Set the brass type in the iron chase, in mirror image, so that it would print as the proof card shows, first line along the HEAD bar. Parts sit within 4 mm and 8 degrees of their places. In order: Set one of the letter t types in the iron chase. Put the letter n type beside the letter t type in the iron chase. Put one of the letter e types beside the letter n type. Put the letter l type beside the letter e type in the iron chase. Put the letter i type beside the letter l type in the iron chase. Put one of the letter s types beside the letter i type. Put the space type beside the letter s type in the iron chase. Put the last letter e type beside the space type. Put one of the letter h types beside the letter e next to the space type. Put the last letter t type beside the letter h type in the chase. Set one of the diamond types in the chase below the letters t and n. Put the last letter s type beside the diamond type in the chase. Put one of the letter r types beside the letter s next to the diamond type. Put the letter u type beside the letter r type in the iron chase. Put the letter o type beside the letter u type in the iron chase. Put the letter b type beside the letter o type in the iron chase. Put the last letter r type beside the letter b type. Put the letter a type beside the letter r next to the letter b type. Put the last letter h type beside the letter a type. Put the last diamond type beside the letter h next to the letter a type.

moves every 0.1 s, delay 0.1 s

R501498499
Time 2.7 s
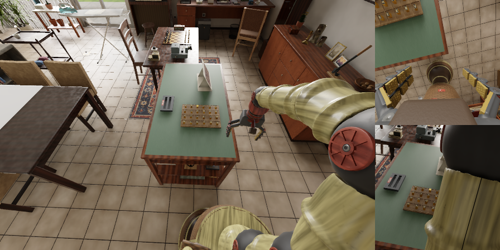C554 R575663346500600500598500478132e560536259

B502500500
B508501500
B515503500
R501500501 B522505500
B528506500
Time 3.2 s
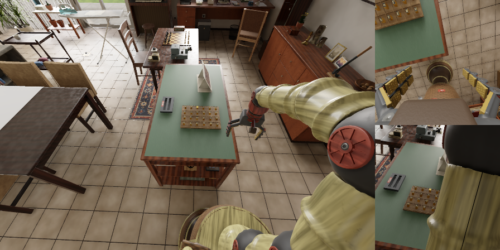C554 R575663347500600500598500478132e560537262

B534507500
B537507500
B539507500
B540508500
B539508500
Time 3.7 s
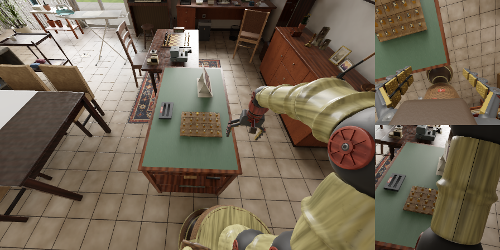C554 R575663346500600500598500478132e560536260

B536507500
B531506500
B525505500
B519503500
B512502500
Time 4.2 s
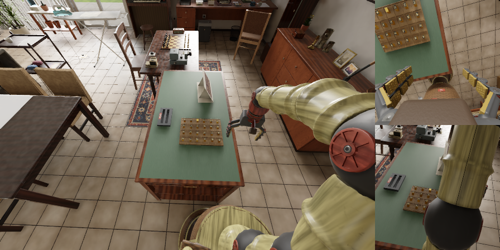C554 R575663345500600500598500478132e560536258

hold
hold
hold
hold
hold
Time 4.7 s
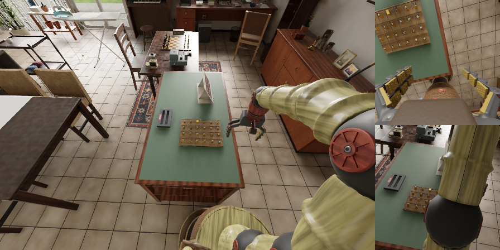C554 R575662346500600500598500478132e560536260

R506500513503498499500
R511499528506495498500
R516499543509493497500
R520500554512492497500
R522501559514491497500
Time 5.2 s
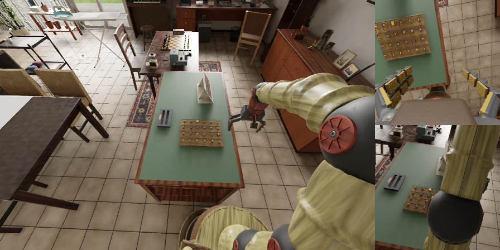C554 R581663364503599512599499487132e562539268

R523500561514490497500
R522499561515490497500
R522499560515491497500
R522499560515491498500
R522499561516491499500
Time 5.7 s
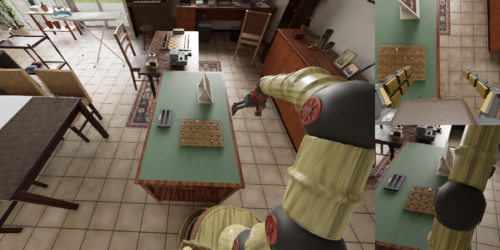C554 R592664397502593536600496504132e568547283

R523500561516491500500
R523500560516491500500
R523499560515491500500
R522498561515491501500
R521498561516492502500
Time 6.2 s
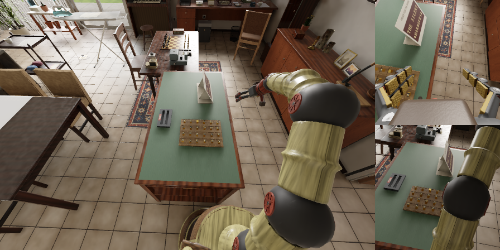C554 R603665430493582558598494520132e578563300

R521499560516492502500
R522498560516491503500
R521498560515491503500
R519498555514493504500
R517498548513494504500
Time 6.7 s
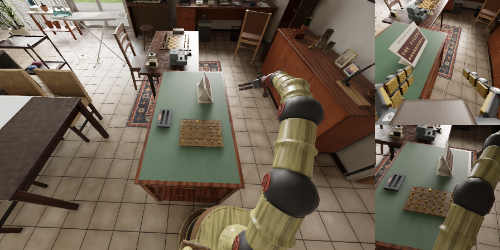C554 R613666462479565573594494533132e590590317

R511497533510495503500
R506497517507498501500
R502495506
R499495499503500500500
Re503518505
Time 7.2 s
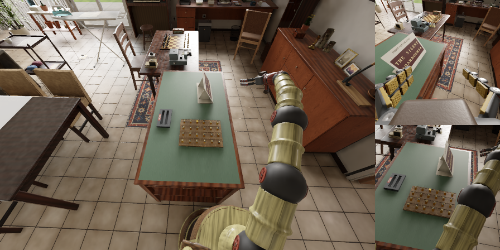C554 R617665472474557578593493537132e595603323

hold
hold
hold
R499498498500500500500
R496500494498501500500
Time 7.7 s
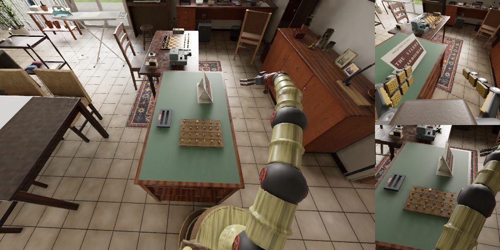C554 R617665472474557578593493537132e595604323

R487505484493502498500
R476512472486505495500
R464517461479507493500
R456521453474508494500
R454524450472510495500
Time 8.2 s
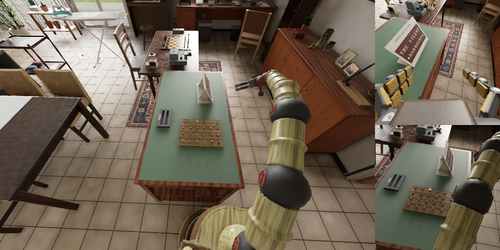C554 R603674457485578561595495529132e583587319

R456525450471511496500
R457525450470511497500
R457525450469511499500
R456525449469512501500
R456524448470513503500
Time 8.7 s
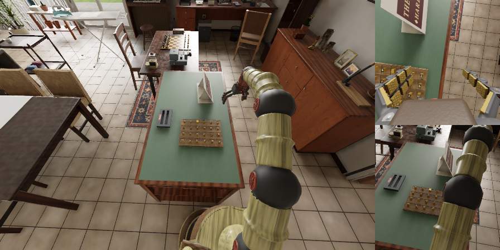C554 R580688431496599515599502510132e569584322

R456523448471513504500
R457523449471513505500
R460522452473512506500
R466517461478511506500
R479510474485507505500
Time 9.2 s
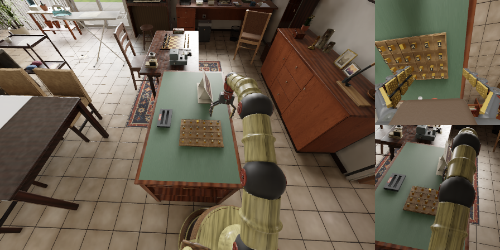C554 R559701406487595470598509484132e562595328

R490503486492503503500
R497500494
hold
hold
hold
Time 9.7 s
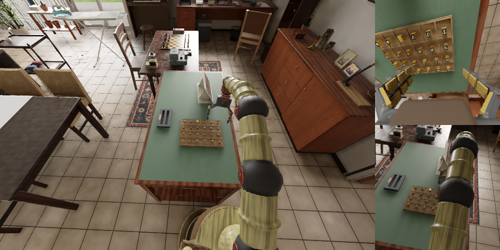C554 R556702403484592464598510481132e562598330

hold
hold
R501497497
hold
R501497498
hold
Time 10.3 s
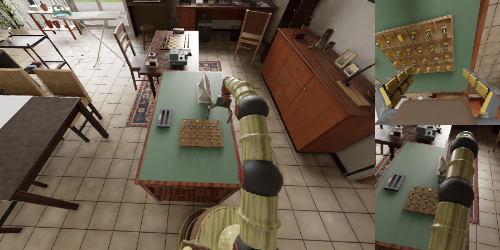C554 R556702403484592464598510481132e562597330

hold
hold
B499504500
B498510500
B496516500
B494521500
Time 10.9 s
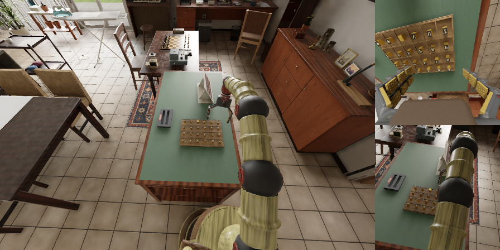C554 R555702403483592464598510481132e559598330

B493527500
B491533500
B490538500
B488542500
B487547500
